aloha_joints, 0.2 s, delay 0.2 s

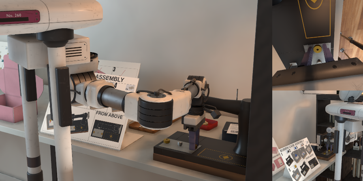R joints 84 89 -92 123 88 -89 96, 613 -158 924, 0 -1 -100, -84 -55 0, 32. Torso joints 681. Base. Camera -306 -1258 1505, 50 82 -26, 85 -52 0
[1.473, 1.562, -1.605, 2.149, 1.541, -1.552, 1.670, 0.29, 0.681, 0.000, 0.000, 0.000]

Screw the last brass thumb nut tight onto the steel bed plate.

[1.473, 1.565, -1.607, 2.149, 1.541, -1.548, 1.618, 0.35, 0.681, 0.000, 0.000, 0.000]
